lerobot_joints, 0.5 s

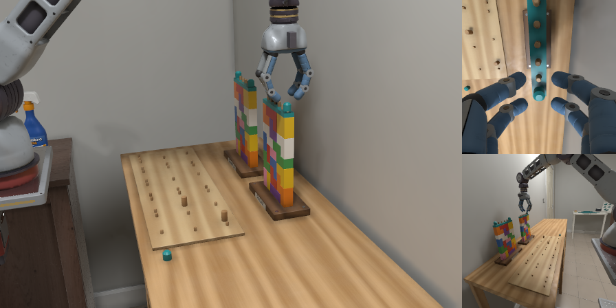R joints 18 38 68 0 74 -18, 896 -209 1123, 1 0 -100, 100 -1 1, 30, tips 19 -23 147, 18 23 146, -18 23 147, -18 -23 146. Torso joints 453. Camera 498 -1220 1386, 24 91 -35, 96 -27 -4
{"j1.pos": 18.4, "j2.pos": 38.3, "j3.pos": 67.7, "j4.pos": 0.3, "j5.pos": 73.6, "j6.pos": -17.8, "grip.pos": 24, "thumb_x.pos": 18.7, "thumb_y.pos": -22.6, "thumb_z.pos": 146.9, "index_x.pos": 18.4, "index_y.pos": 23.1, "index_z.pos": 146.4, "middle_x.pos": -18.4, "middle_y.pos": 23.0, "middle_z.pos": 146.7, "ring_x.pos": -18.4, "ring_y.pos": -23.0, "ring_z.pos": 146.4, "t1.pos": 452.8}

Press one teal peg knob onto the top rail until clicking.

{"j1.pos": 18.4, "j2.pos": 39.0, "j3.pos": 69.8, "j4.pos": 0.3, "j5.pos": 71.0, "j6.pos": -17.9, "grip.pos": 23, "thumb_x.pos": 18.7, "thumb_y.pos": -22.7, "thumb_z.pos": 146.9, "index_x.pos": 18.4, "index_y.pos": 23.3, "index_z.pos": 146.3, "middle_x.pos": -18.4, "middle_y.pos": 23.2, "middle_z.pos": 146.7, "ring_x.pos": -18.4, "ring_y.pos": -23.4, "ring_z.pos": 146.4, "t1.pos": 452.8}
